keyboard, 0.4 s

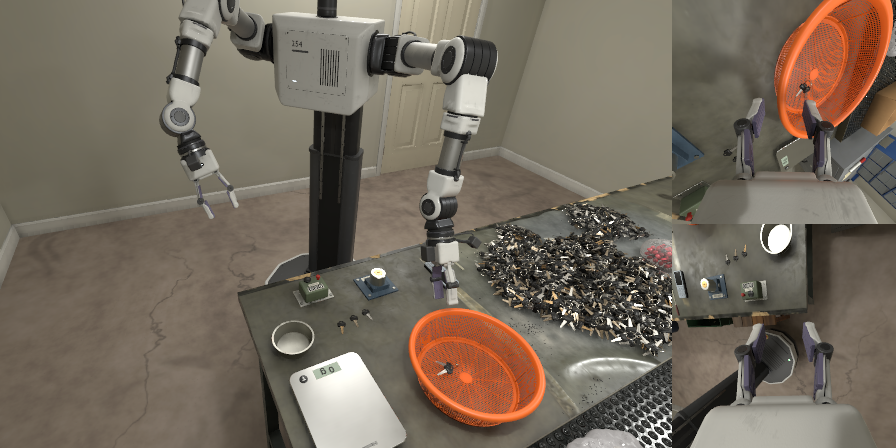R -250 462 763, 41 88 -24, -87 31 -38, 49. L 293 615 649, 14 87 -48, 22 -50 -84, 50. Camera 727, 3 54 84, 100 -5 0

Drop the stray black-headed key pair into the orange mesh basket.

L> a40 r53 w20 i1 e2 j3
